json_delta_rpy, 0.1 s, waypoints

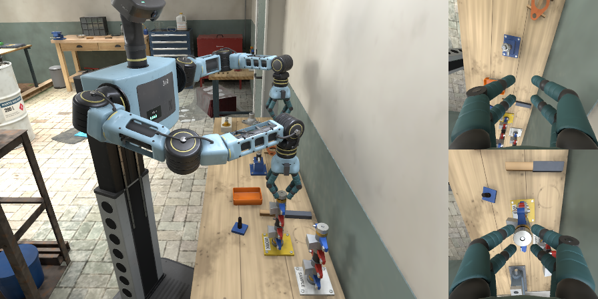R 553 1 228, 0 0 -100, 94 33 0, 24, tips 19 -20 131, 19 20 131, -19 20 131, -19 -19 131. L 417 433 306, 0 0 -100, 84 54 0, 24, tips 18 20 131, 19 -20 131, -19 -20 131, -19 21 131. Base. Camera 718 -801 800, -37 81 -46, 91 41 -1

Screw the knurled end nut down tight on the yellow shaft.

{"right": {"position": {"x": 0.1, "y": 0.7, "z": 0.1}, "rotation": {"roll": 0.3, "pitch": -0.2, "yaw": 27.3}, "grip": 0.22, "thumb": {"thumb_x": 0.0, "thumb_y": -0.2, "thumb_z": 0.1}, "index": {"index_x": 0.0, "index_y": 0.6, "index_z": 0.3}, "middle": {"middle_x": 0.0, "middle_y": 0.3, "middle_z": 0.1}, "ring": {"ring_x": 0.0, "ring_y": -0.1, "ring_z": 0.2}}, "left": {"position": {"x": 0.2, "y": 1.0, "z": 0.1}, "rotation": {"roll": 0.2, "pitch": -0.1, "yaw": -0.4}, "grip": 0.22, "thumb": {"thumb_x": 0.1, "thumb_y": 0.9, "thumb_z": 0.2}, "index": {"index_x": 0.0, "index_y": -0.1, "index_z": -0.1}, "middle": {"middle_x": 0.0, "middle_y": 0.1, "middle_z": 0.8}, "ring": {"ring_x": 0.0, "ring_y": 0.2, "ring_z": 0.2}}, "base": {"forward": 0.0, "left": 0.2, "turn_left": 0.0}}
